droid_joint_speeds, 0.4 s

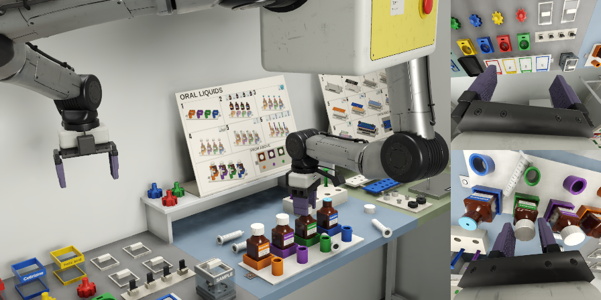R joints -18 -9 15 108 -4 -88 154, 265 -273 958, 0 0 -100, -15 99 0, 42. L joints 80 46 -110 105 74 -66 36, 472 231 1159, 0 0 -100, -47 -88 0, 94. Torso joints 676. Base. Camera -389 795 1486, 63 -73 -28, -77 -64 -5

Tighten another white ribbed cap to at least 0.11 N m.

[-0.09, 0.69, -0.60, 0.00, 0.46, 0.05, -1.32, 0.56, 0.00, 0.00, 0.00, 0.00, 0.00, 0.00, 0.00, 0.00, 0.002, 0.000, 0.000, 0.000]
